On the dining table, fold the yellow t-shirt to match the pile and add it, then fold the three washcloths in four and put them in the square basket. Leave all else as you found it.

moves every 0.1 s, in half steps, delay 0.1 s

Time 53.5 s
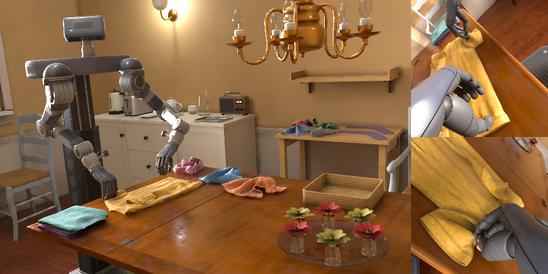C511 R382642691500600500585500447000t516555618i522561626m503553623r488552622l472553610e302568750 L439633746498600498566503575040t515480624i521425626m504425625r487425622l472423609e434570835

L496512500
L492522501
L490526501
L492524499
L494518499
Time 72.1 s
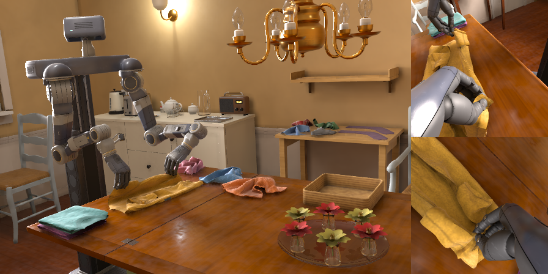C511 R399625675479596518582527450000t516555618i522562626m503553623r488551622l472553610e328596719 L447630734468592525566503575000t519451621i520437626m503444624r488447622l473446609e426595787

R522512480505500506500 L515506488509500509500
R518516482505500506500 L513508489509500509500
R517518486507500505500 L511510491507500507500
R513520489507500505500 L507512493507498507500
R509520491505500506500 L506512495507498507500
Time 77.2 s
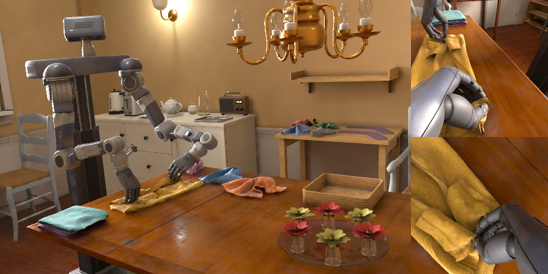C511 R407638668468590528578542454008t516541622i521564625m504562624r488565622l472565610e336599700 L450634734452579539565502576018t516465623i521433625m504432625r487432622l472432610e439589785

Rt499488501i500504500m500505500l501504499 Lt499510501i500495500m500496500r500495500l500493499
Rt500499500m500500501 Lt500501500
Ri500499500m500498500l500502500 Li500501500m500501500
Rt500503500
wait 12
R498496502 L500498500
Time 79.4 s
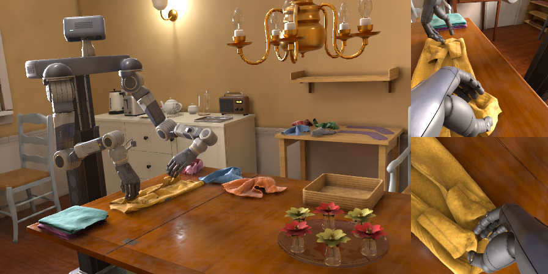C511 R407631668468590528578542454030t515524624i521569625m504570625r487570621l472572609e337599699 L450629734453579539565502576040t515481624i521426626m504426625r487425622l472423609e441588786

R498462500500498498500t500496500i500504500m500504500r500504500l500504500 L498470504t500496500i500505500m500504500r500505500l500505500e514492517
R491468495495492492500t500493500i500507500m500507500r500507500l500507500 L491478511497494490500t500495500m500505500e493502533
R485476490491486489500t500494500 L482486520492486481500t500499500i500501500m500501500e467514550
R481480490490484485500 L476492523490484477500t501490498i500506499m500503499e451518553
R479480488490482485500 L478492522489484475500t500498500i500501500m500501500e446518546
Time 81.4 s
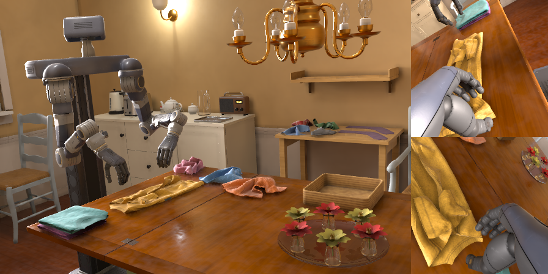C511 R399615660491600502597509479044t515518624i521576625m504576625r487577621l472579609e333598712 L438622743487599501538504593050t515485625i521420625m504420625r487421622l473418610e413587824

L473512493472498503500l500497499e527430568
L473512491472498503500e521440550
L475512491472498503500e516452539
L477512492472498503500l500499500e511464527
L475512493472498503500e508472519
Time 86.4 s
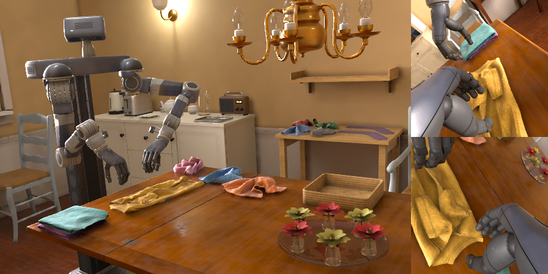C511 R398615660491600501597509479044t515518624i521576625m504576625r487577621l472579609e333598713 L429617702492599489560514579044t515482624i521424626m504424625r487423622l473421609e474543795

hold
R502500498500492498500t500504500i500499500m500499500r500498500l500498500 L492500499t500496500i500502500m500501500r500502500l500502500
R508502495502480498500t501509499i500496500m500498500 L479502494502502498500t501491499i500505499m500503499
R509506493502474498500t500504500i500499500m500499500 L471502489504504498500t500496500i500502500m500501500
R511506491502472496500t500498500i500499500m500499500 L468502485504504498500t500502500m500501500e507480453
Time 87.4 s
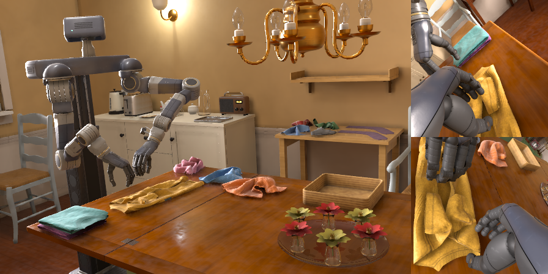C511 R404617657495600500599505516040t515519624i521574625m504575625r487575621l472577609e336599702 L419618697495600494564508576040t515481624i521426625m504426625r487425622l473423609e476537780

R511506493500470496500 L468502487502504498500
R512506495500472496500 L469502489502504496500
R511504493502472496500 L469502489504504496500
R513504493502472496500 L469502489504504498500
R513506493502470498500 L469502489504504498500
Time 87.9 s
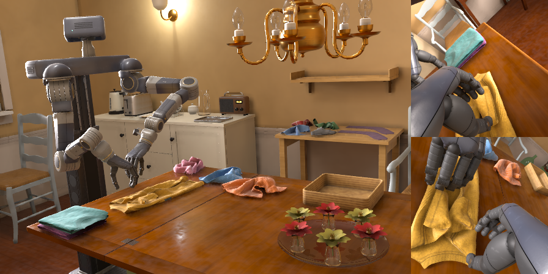C511 R407619654498600500590502543040t515519624i521574625m504575625r487575621l472577609e339598692 L411619694498600497567504574040t515481624i521426625m504426625r487425622l473423609e475535769

R511506493502470498500 L470504485e488498459
R511504493500472496500 L473510475
R511504493500472496500 L473514469
R511506493502472496500 L473514469
R510510495502478498500 L475514468
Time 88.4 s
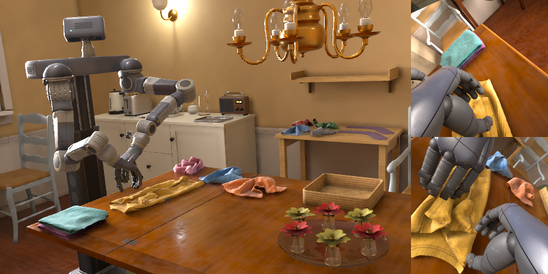C511 R411621652501600501575499567040t515519624i521574625m504575625r487575621l472577609e342596681 L403622687499600499568502573040t515481624i521426625m504426625r487425622l473423609e471537758

R504516500e498494484 L473514469
R500520502 L473514469
R498520502 L473514469e474512461
R498520502 L475514468
R498522502 L475514468
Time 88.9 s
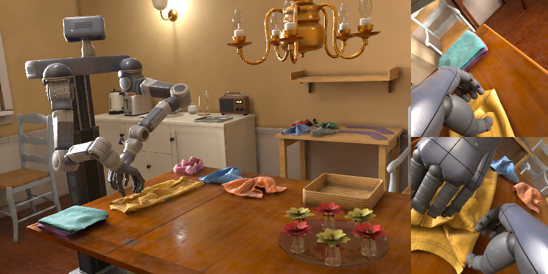C511 R412626651501600502570498572040t515519624i521574625m504575625r487575621l472577609e343595678 L396626678499600499568502573040t515481624i521426625m504426625r487425622l473423609e465542748

R498516502 L481512476
R500506502 L491504491
R500500502
hold
hold
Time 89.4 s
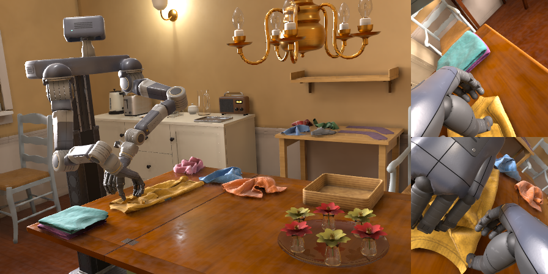C511 R412629651501600502570498572040t515519624i521574625m504575625r487575621l472577609e342595679 L393628673499600499568502573040t515481624i521426625m504426625r487425622l473423609e461544743

hold
hold
hold
R500496502
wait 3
Le501512506
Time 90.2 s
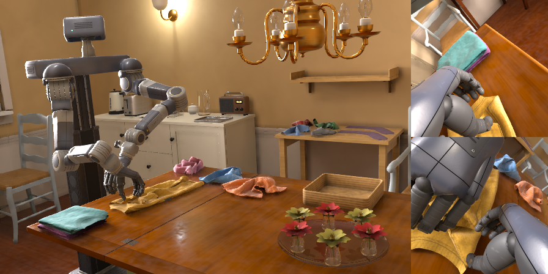C511 R412629651501600502570498572040t515519624i521574625m504575625r487575621l472577609e342595679 L393628673499600499568502573040t515481624i521426625m504426625r487425622l473423609e461544743

Le500540522
Le498560534
Le492564535
Le485564534
Le479566534
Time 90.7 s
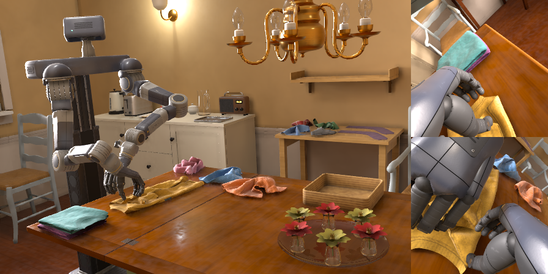C511 R412629651501600502570498572040t515519624i521574625m504575625r487575621l472577609e342595679 L393628673498600499568502573040t515481624i521426625m504426625r487425622l473423609e460555749

Le479554528
L500500502
hold
hold
R500512502500498498500 L498512500502500498500
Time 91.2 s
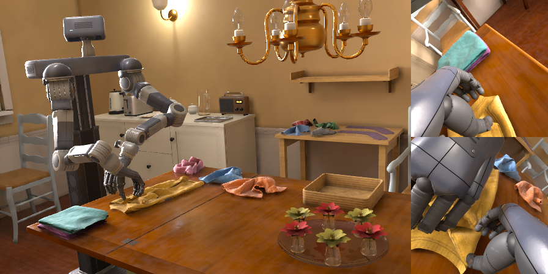C511 R412629651501600502570498572040t515519624i521574625m504575625r487575621l472577609e342595679 L393628673499600499568502573040t515481624i521426625m504426625r487425622l473423609e457565755

R500524502502498498500 L498524498
R498528502502500498500 L498528496502500498500
R500528502502502496500 L498528496502500498500
R500528502 L496530496502500498500
R500526502502500498500 L496528498502500496500
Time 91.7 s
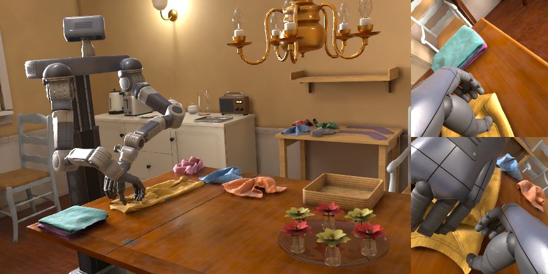C511 R412635651503600503569496572040t515519624i521574625m504575625r487575621l472577609e342596681 L393635672500600501568499573040t515481624i521426625m504426625r487425622l473423609e454567753

R498520502 L498520500502500498500
R498514502 L500512500
R500510502500500500500 L500508502
R500508502 L498510502
R500508502 L500510502
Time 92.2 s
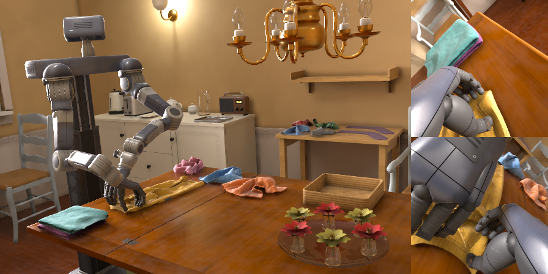C511 R412640651504600504569494572040t515519624i521574625m504575625r487575621l472577609e342596681 L393640671502600502568497573040t515481624i521426625m504426625r487425622l473423609e452569751

R498508502 L498508502
R498504502
L500504502
R500504502
hold
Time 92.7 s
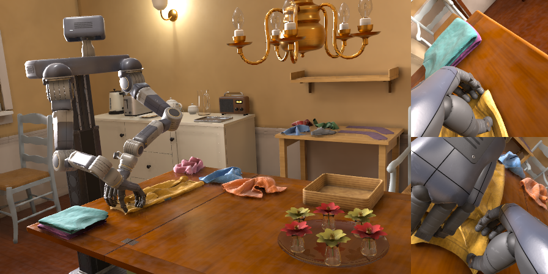C511 R412641651504600504569494572040t515519624i521574625m504575625r487575621l472577609e342596681 L393641671502600502568497573041t515481624i521426625m504426625r487425622l473423609e451569751

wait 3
R498506502i501500500 L500506504498500502500
R498506502498500502500
Rr500497500l500497500 L500506504498500502500t500497500i500502500m500502500r500502500l500502500
R500506504t501511498i500495499m500497499r500494500l500494500 Lt501489498i500506499m500503499r500506500l500506500
Rt502523495i499488498m500494499 L502506504t502476495i500512498m500506499r500506500
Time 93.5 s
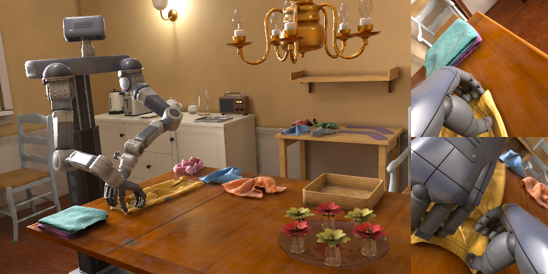C511 R412642651503600503569496572040t515519624i521574625m504575625r487573621l472575609e342596681 L393641672501600501568499573039t514481624i521427625m504427625r487426622l473424609e451570752

R500506504t504537487i499481495m500490497 Lt504462487i499519495m500510497r500505500l500505500
Rt504536484i499478494m500488497r500497500l500497500 Lt505464485i499519494m500511497r500504500l500504500
Rt502519491i500486496m500491498r500495500l500495500 Lt502482493i500512497m500509498r500506500l500506500
Rt500505499i500491498m500495500r500494500l501494500 Lt501497500i500507499m500505500r500506500l500506500
Rt500502500i500492499m500498501r500497500l501496500 Lt500500501i500506499m500502501r500504500l500504500
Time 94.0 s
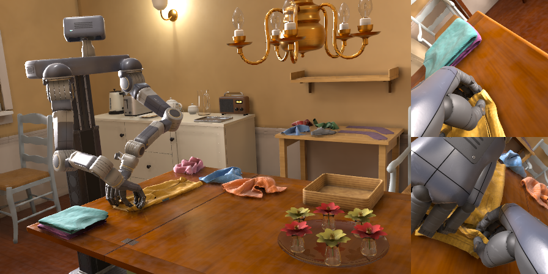C511 R413642651504600503569495572000t517548617i521562623m504563622r487566621l472568610e342596681 L393642672500600501568499573000t517452617i521439623m504438623r488435622l472433609e451570752

R500502504t499493503i500498500m500501501r500501500l500501500 L500502504t499508504i500501500m500498501r500499500l500499500
Rt498483506i500504501m500504502r500504500l500504500 Lt498518506i500494501m500495502r500495500l500495500
Rt498480506i500507502m500505502r500505500l500505500 Lt498521506i500492502m500494502r500494500l500494500
Rt499481504i500508502m500506502 Lt499519504i500491502m500494502
Rt499486502i500508502m500506502 Lt499516503i500493501m500495501
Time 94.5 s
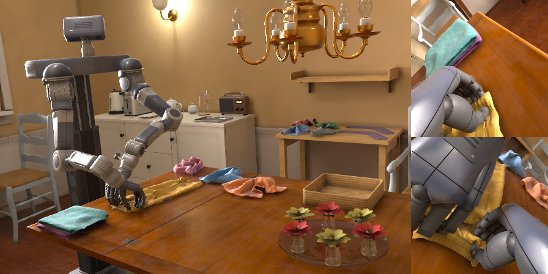C511 R413642652504600503570495572018t515531623i521564624m504565624r487568621l473570610e342596681 L393642672500600500568500573017t515466623i521435625m504434625r488432622l472431609e451570753

Rt499489501i500507501 Lt500514502i500495500m500496501
Ri500507501m500504501 Lt500513502i500498500m500497501
Rt500504499i500499500m500501500r500494500l500494500 Lt501498500i500503500m500501500r500506500l500505500
R500506504t502517496i500492498m500497499 Lt502485497i500509499m500505499
Rt503531490i500485496m500493498 L503506506t503473492i500514496m500508497
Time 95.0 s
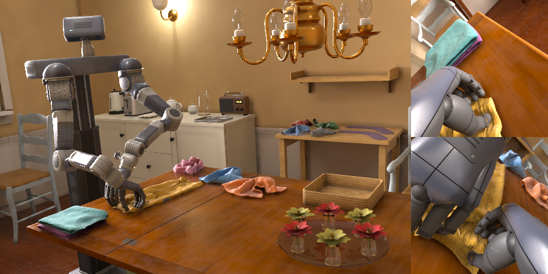C511 R413642652504600503570495572029t515525624i521568625m504568625r487566621l472568610e342596681 L393641672500600501568499573029t514475624i521431626m504431626r487434622l472432609e451570752

Rt505539483i499479493m500490497 Lt504470489i500515495m500508497
Rt503524489i499485495r500499500 Lt502485495i500507498r500501500l500502500
Rt501511495i500490497m500496499r500498500l500498500 Lt500499500i500502500m500502500r500502500l500502500
Rt501504499i500493499m500498501r500497500l500497500 Lt500503502i500500501m500500501l500503500
Rt500502500i500493499m500499501l500498500 Lt500504502l500501500
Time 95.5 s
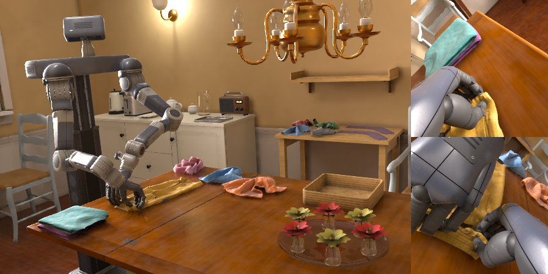C511 R413642652504600503569495572000t516546619i521561624m504561623r487562621l472564610e342596682 L393642672500600501568499573002t516455620i521440624m504438624r488438622l472436609e451570753

Rt499495502i500498500m500500501r500501500l500501500 Lt499508503i500499501m500499501r500499500l500499500
R500504504t498485505i501502501m500501502l500503500 L500502504t499509503i500497501r500502500l500502500
Rt499484505i501503501m500502502r500502500 L502502504t500503501i499500500
R500504504t499495503i500504501m500498501r500495500l500494500 Lt501489497i499507498m500504499
Rt500501501m500497501r500495500l500494500 L502502504t503475488i499516494m500508497
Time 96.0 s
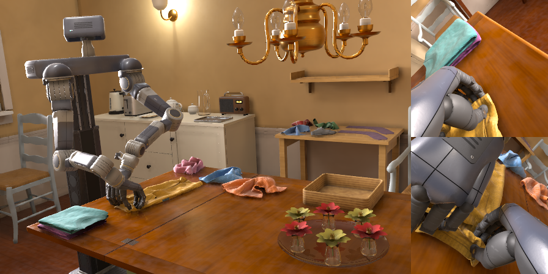C511 R413642652504600503570495572011t515534624i521560624m504561625r487562621l472565610e342596682 L393642672500600501568499573008t516460622i521438625m504437625r488440622l472439609e452570753

R500506504t500503501m500497501r500495500l500494500 L502502504t505466479i500521491m501511495
R503506506t500504500m500496500r500495500l500494500 Lt505468480i500520491m501510496r500502500l501501500
Rt500504500m500495500r500495500l500494500 L500502504
Rt500505500m500495500r500495500l500494499 Lt505473483m500510496l500502500
Rt500505500m500495500r500495500l501494499 Li493519492m500511496r500502500l500502500
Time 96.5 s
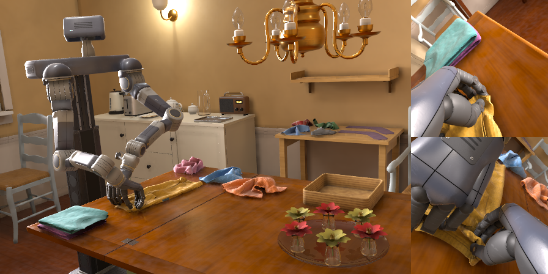C511 R414641652504600503570495572007t515538625i521562625m504556625r487553622l472554610e342596682 L394642673500600500568499573000t515449618i527443624m505440624r488442622l473440609e452570754

Rt500505500m500501500r500495500 Lt505474483m500512496r500502500l500502500
Rt500507500m500501500r500495500 Li496521491m500512495
Rm500499499r500499500l500500501 Lt510473483i501523490m501514494r500502500l500502500
Rt501519492i500493498m500493498r500505500l500507500
Rt504537481i499481494m501486495r500504500l500504500 Li502524489
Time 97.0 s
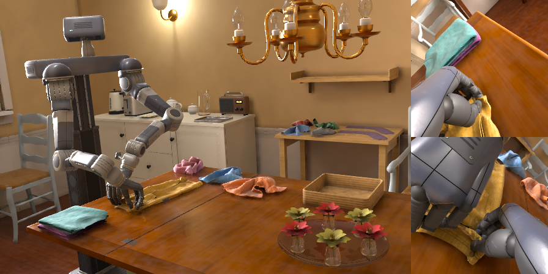C511 R414641652504600503570495572003t516542626i521563625m504557626r487548622l472550609e342596682 L394642673500600500568499573000t511449618i520441625m503439625r488445622l472443609e452570754

Rt506546469i499475489m501482492 Lt509473482m501515494l500501500
Rt506544471i499477490 Li496521490r500501500
hold
Ri495479491
Ri493482491 Li498522489l500501500
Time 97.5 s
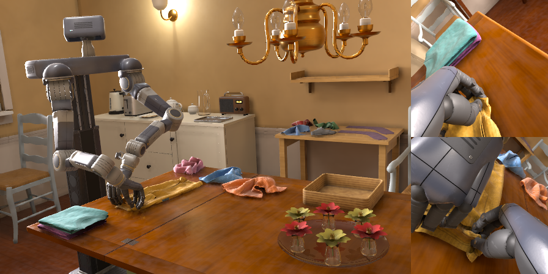C511 R414641652504600503570495572000t518546624i528557624m507557626r487552622l473553609e342596682 L394642673500600500568500573000t511448618i521443625m503439625r488446622l472444609e452570754

hold
hold
Lt509473482
Ri493481491
R496502504 L500500502500500500500r500501500
R499494506498500504500 L502490504498500500500
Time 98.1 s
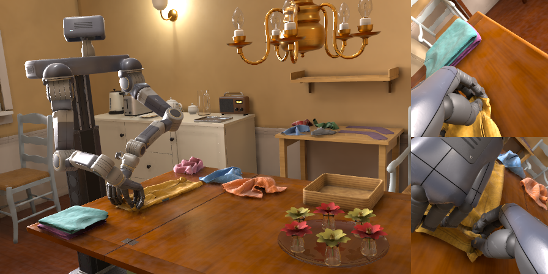C511 R414641652504600503570495572000t517546624i524558624m507557626r487552622l473553609e342596682 L394642673500600500568500573000t512447618i523444624m503439626r488446622l472445609e452570754

R501484506496500504500i501478490 L503482506496500502500m502515493
R503476506494500505500 L503476506496500504500
R505474508494500505500 L503474508496500504500
R507472509494500505500i491482492 L505472510494500505500
R509470511494498505500 L509472511494500505500
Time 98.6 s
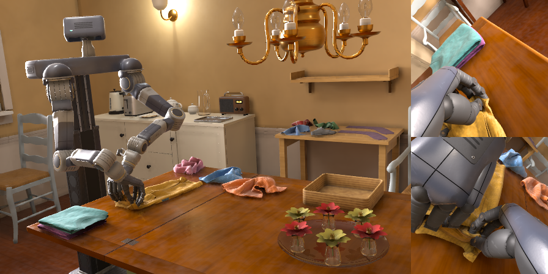C511 R415637653500600500570500572000t519547624i531557624m507556627r487552622l473553609e342596682 L395637673498600497568504573000t513447618i524444624m504439626r488447622l472445609e454570757

R511468513494498505500 L511472513494500505500e518492520
R514468515494500505500i493480490 L514470515494500505500
R516468518495500507500 L514470517494500505500
R518468522495500507500 L516470520495500507500
R521470524494500505500i490482491 L520470522495500507500
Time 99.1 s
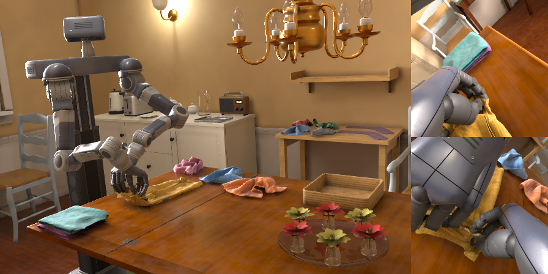C511 R418629657495600494569507572000t519547624i530558624m507556627r487552622l473553609e344595679 L398629676493599492568511573000t513447618i524444624m504439626r488447622l472445609e459569764

R525470526494500505500i490483492 L523470524494500505500
R527470527494500505500i492481491 L525470528494500505500
R529470529494500505500i496477490 L527472529495500507500
R532472533493500507500 L529474531495500507500
R534474537493500507500 L532476533495502507500e510494553
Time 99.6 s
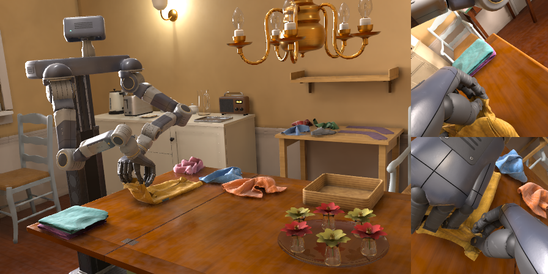C511 R425620663490599489569515571000t519547624i525560625m507556627r487552622l473553609e349593676 L405621683488598486567519572000t513447618i524444624m504439626r488447622l472445609e462569777

R536476536494500505500 L534478537495502507500
R538478538494500505500i498476489 L536480538492500505500
R540480540492500505500 L536482538492500505500
R530486533494500505500 L527486529496500504500
R514494515 L511494513
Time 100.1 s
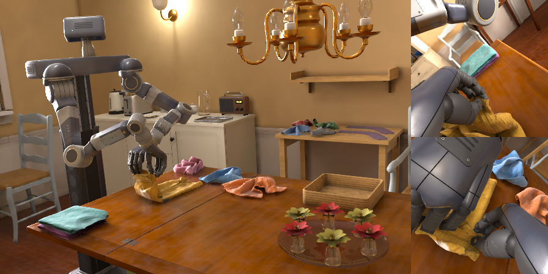C511 R435614673485597482567524570000t519548624i524561625m507556627r487552622l473553609e359589672 L414615692482596479566527570000t513447618i524444624m504439626r488447622l472445609e462569794

R500498502 L500498502
L498500498500500500500
L498500500
hold
hold
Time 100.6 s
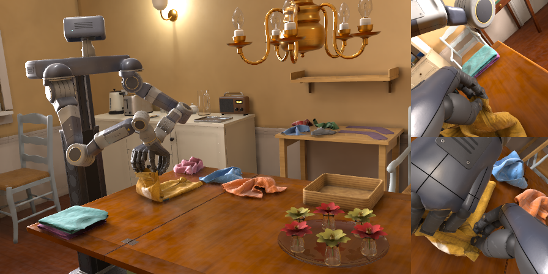C511 R437613675484597482567525570000t519548624i525561625m507556627r487552622l473553609e361588671 L416614694481596479566528570000t513447618i524444624m504439626r488447622l472445609e461569796

hold
hold
hold
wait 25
R518488518496500502500 L516488518496500502500
R536480536492500505500 L534480535494500505500e491496549
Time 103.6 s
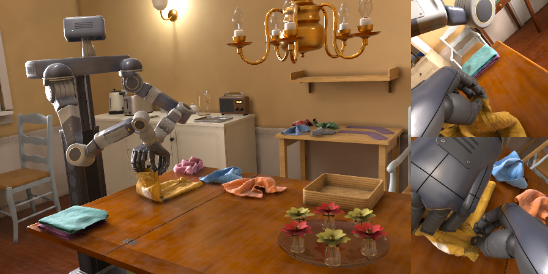C511 R437613675483597481567525570000t519548624i525561625m507556627r487552622l473553609e361588671 L416614694481596479566529570000t513447618i524444624m504439626r488447622l472445609e461569796

R543480546493500507500 L541480542493500507500e488498554
R543486544493500507500 L541486542493500507500e481502550
R543490542492500505500 L538490540493500507500
R540494540494500505500 L536496538495500507500
R536500538494500505500 L536500536495500507500
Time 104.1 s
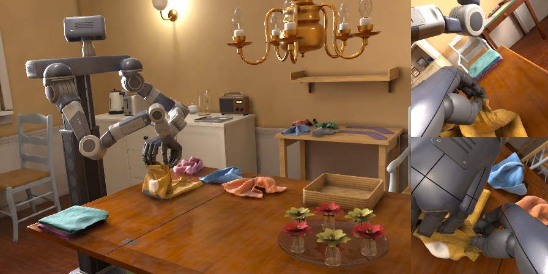C511 R449609687477594474565534568000t519548624i525561625m507556627r487552622l473553609e375582671 L427610705475593472563538568000t513447618i524444624m504439626r488447622l472445609e456569811

R536504536492500505500 L536504534495500507500
R534508535492500505500 L534508535495500507500
R532510535494500505500 L532510533494500505500e484504520
R529514531494500505500 L527514529494502505500e488504515
R529516527494500505500 L525518528494502505500e485508510
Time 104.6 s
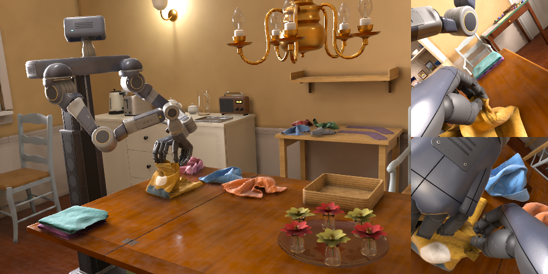C511 R459611697472591469563542565000t519548624i525561625m507556627r487552622l473553609e387575676 L437612715470589466561545565000t513447618i524444624m504439626r488447622l472445609e449572819

R525520524494500505500 L523520524495500507500e485510506
R521522524494500505500 L520522520495500507500
R518524520494500505500 L518524518494500505500
R516526516494500505500 L516526516496500504500
R514528515494500505500 L512526515496500504500
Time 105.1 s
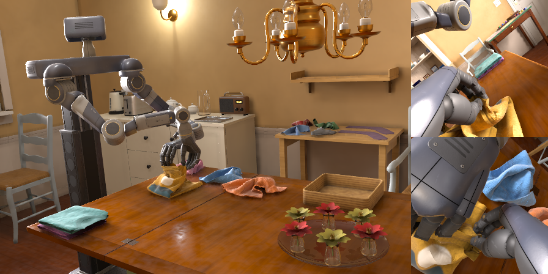C511 R466618703467587463561549562000t519548624i525561625m507556627r487552622l473553609e395569682 L443618721465585461558552562000t513447618i524444624m504439626r488447622l472445609e445575821

R511528513494500503500 L509528513494500505500
R507528511494500503500 L507530509494500505500
R505530508494500503500 L507530507496500502500
R505530506496500502500 L503530506496500502500e501506488
R502532504496500502500 L502530504496500504500
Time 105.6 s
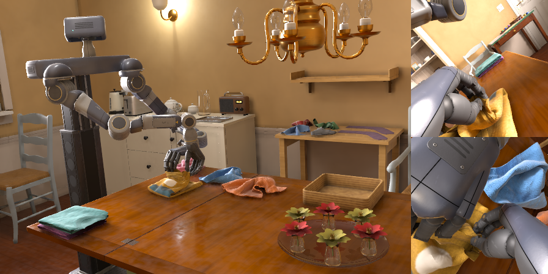C511 R469626706463583459558555560000t519548624i525561625m507556627r487552622l473553609e400565689 L446626723462582457556558560000t513447618i524444624m504439626r488447622l472445609e442578819

R500532502496500502500 L500532502496500504500
R498530502496500502500 L498530502496500502500
R498518500 L498518502
L498506500
hold
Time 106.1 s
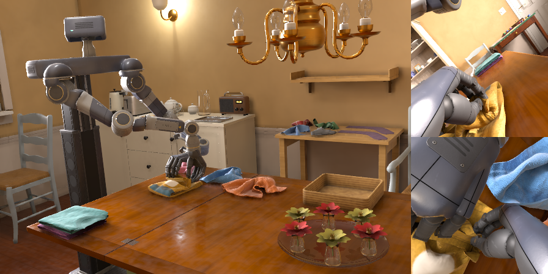C511 R470633706461581457557558558000t519548624i525561625m507556627r487552622l473553609e403562695 L447633724459579454554561558000t513447618i524444624m504439626r488447622l472445609e441581815

hold
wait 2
L496498498
R494498499
hold
hold
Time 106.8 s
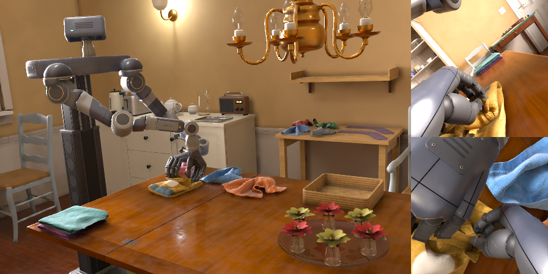C511 R469633706461581457557558558000t519548624i525561625m507556627r487552622l473553609e402563695 L447633724459579455554561558000t513447618i524444624m504439626r488447622l472445609e441581815

hold
hold
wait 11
R498500500t501532480i495482492m498487493r500503500l499503501 Lt507481488i496516493m501511495r500497500l500497500
Rt498506494i495496497m498501497r500512501l499508501 Lt504504501i498501499m500500498r500488500l499489501
Rt496478501i497509500m498516499r500517500l500520500 L498500500t503528506i499486501m500489499r500484500l500483501
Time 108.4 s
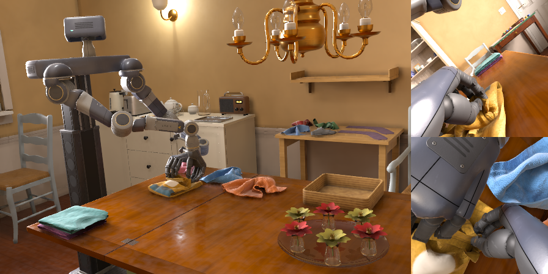C511 R469633706461581457557558558000t518548624i524561625m506556626r487553622l472555610e402563695 L447633724459579455554561558000t512447618i522444624m504439626r488446622l472443609e441581815

Rt497471501i498513500m499517499r500519500l501519500 Lt504534506i499482501m500487499r500482500l500485500
Rt497468501i499515501m499518500l501513499 Lt504535504i498481500m500488500r500489500
Rt499485500i500507500m499508500l501506499 Lt501515501i499492500m500495500r500494500l501494499
Rt500496500m500502500 Lt500504500
Rt500502500i500499500m500499500l500502500 Lt499498500i500502500
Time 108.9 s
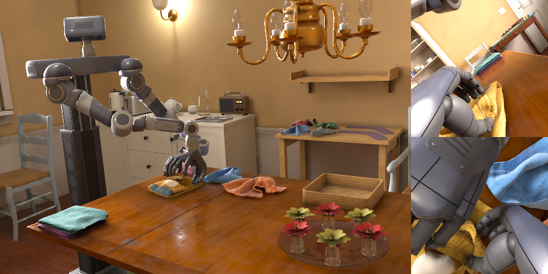C511 R469633706461581457557558558044t515517624i521575625m504576625r487574622l473576609e402562695 L447633724459579455554561558044t516483624i521424625m504425625r487426622l472425609e441581815

hold
Rt500501500 Li500501500l500499500
R498500500 L498500500t500497500r500504500l500503500
Lt500492499i500503500m500501500l500504500
R496498502 L498500502t501487498i500506499m500503499
Lr500502500l500503500
R496500500 Lt500495500i500503500m500503500r500503500l500503500
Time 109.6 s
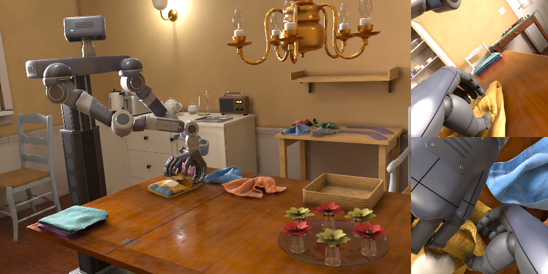C511 R470633707462582457557558558041t515519624i521575625m504575625r487574622l473577609e403562695 L447633724459579455554561558032t515474623i521428625m504426625r488429622l473427609e441581815

L498500500t500501501r500503500l500503500
R498500500 Lt499504501i500499501r500503500l500503500
R498500500 L498500500i500500501m500502500r500503500l500503500
L498500502
hold
